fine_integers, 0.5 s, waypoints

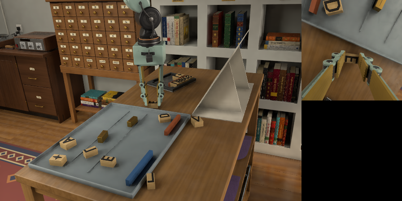R 566 -629 39, 0 0 -100, -26 97 0, 41. Camera -442 -1117 533, 82 40 -41, 42 -91 -6
56630,-62863,3932,-4143,31111,-42,4099

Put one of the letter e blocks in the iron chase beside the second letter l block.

56696,-62881,6613,-4143,31111,-41,3721
